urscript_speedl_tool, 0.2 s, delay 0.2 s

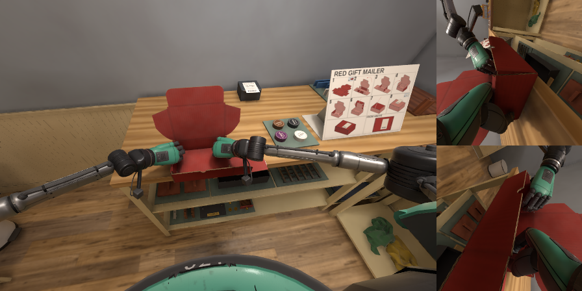R 20 527 427, 5 80 60, -100 -1 10, 0, tips 14 39 124, 21 51 124, 5 50 124, -12 48 120, -27 49 109. L -177 514 404, -7 70 71, -99 3 -13, 3, tips 13 -40 121, 20 -59 123, 3 -58 124, -12 -59 122, -28 -61 110. Base. Head -9 47. Camera 546, 0 75 67, 100 0 0

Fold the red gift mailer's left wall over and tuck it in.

speedl(in_tool([0.000, 0.000, 0.000, 0.00, 0.00, 0.00]), a=5) # right
rq_move(255) # right
set_thumb([0.000, 0.000, 0.000]) # right
set_index([0.000, 0.000, 0.000]) # right
set_middle([0.000, 0.000, 0.000]) # right
set_ring([0.000, 0.000, 0.000]) # right
set_little([0.000, 0.000, 0.000]) # right
speedl(in_tool([-0.012, 0.001, 0.026, -0.05, -0.41, -0.02]), a=5) # left
rq_move(255) # left
set_thumb([-0.005, 0.039, 0.017]) # left
set_index([0.000, -0.018, 0.006]) # left
set_middle([0.000, -0.013, 0.008]) # left
set_ring([-0.002, -0.009, 0.007]) # left
set_little([0.000, 0.000, 0.000]) # left
set_base([0.000, 0.000, 0.00])
set_head([0.00, 0.00])
